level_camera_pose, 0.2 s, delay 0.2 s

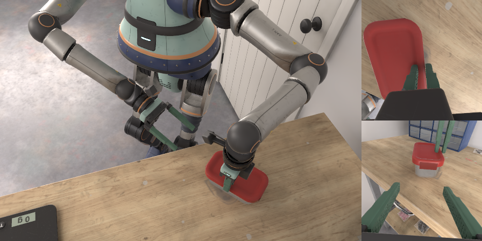R 5 743 498, 76 32 -56, -59 0 -81, 80. L 129 732 337, 0 100 1, -56 1 -83, 13. Camera 807, 0 80 60, 100 0 0
R501686375576532444441500419080 L532683334500600501444501417013

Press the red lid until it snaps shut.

L532681334500600501444501417026
